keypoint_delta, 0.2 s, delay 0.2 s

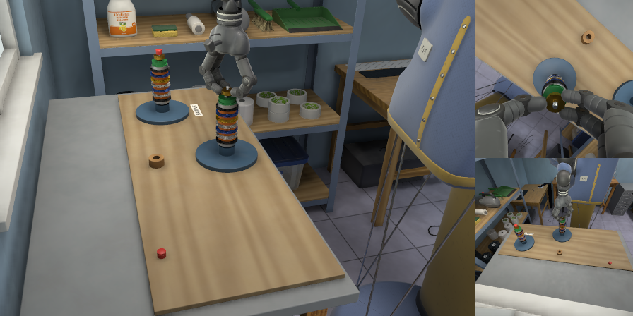R -11 472 1114, 0 100 -1, -76 1 65, 21, tips 0 -23 158, 15 21 159, -15 20 159. Base. Camera 668, 1 51 86, 100 -2 0

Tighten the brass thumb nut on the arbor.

R499499498469501502528501499t500513494i500487495m500490496
